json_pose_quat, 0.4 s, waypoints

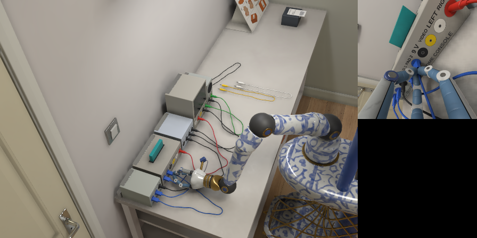R 627 335 869, 98 2 -18, -18 0 -98, 1, tips 0 -7 146, 8 5 145, -8 4 145. Base. Camera 68 1230 2287, 35 -61 -71, -90 -43 -8
{"arm": {"position": [0.627, 0.335, 0.869], "rotation": [0.458, -0.547, 0.539, -0.448], "gripper": 0.001, "thumb": [0.000, -0.007, 0.146], "index": [0.008, 0.005, 0.145], "middle": [-0.008, 0.004, 0.145]}, "base": [0.000, 0.000, 0.000]}

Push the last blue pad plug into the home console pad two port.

{"arm": {"position": [0.641, 0.335, 0.869], "rotation": [0.457, -0.549, 0.538, -0.449], "gripper": 0.000, "thumb": [0.000, -0.003, 0.144], "index": [0.000, 0.000, 0.142], "middle": [0.000, 0.000, 0.141]}}
